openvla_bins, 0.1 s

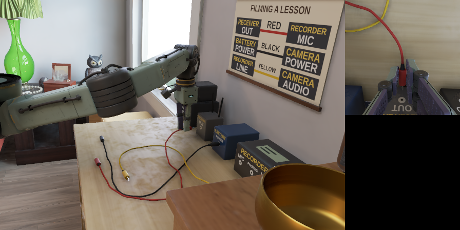R 44 36 1020, 1 93 38, -38 -34 86, 12. Base. Camera 1241, 5 -94 -35

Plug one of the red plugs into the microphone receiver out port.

129 129 128 128 128 128 0 128 128 128
